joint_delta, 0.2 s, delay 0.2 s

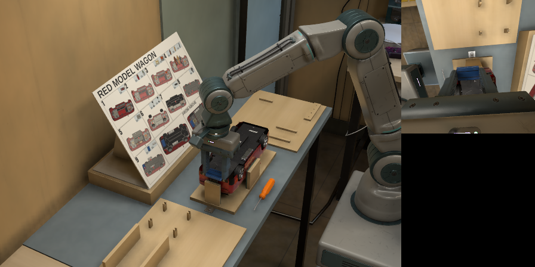R joints -19 16 20 101 -6 64 -50, 441 273 134, 0 0 -100, 100 1 0, 43. Torso joints 369. Camera -48 1219 983, 40 -72 -57, -88 -48 -2

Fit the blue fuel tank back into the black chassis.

R541486485525506485447490
